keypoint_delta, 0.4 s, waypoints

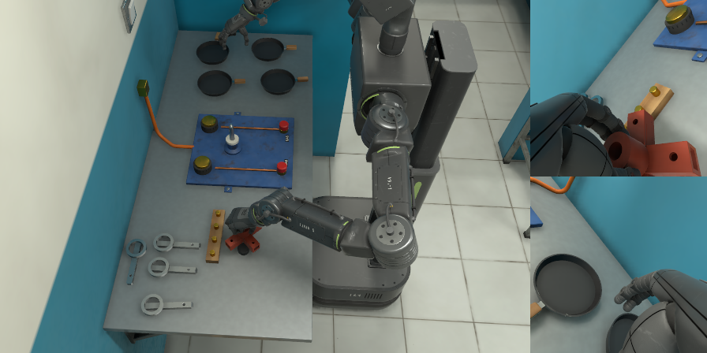R -107 1162 1442, 0 100 0, -98 0 -21, 68, tips 13 -1 105, 20 80 105, 5 80 105, -8 34 55, -18 33 50. L -59 1187 695, 0 100 -1, 95 0 -32, 27, tips 12 -20 104, 20 -59 105, 5 -59 105, -8 -35 48, -18 -34 44. Base. Camera 1279, 0 81 59, 100 0 0

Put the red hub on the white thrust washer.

R500500500496500500505500501t500500500i500500500m500500500r500500500l500500500 L482473605486501505513501496t503472490i498513496m500513495r500499499l500499499 B500500500
